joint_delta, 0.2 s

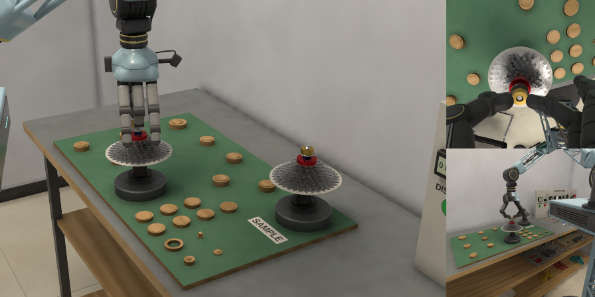R joints 9 54 68 125 -67 54 -167, 432 363 190, -1 0 -100, -3 -100 0, 18, tips 0 -23 158, 30 95 177, 0 18 161, -30 95 176. Torso joints 602. Camera 300 -976 740, 22 88 -42, 97 -24 1

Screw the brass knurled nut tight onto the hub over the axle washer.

R496503494500494496504485t500505498i500500500m500492496r500500500
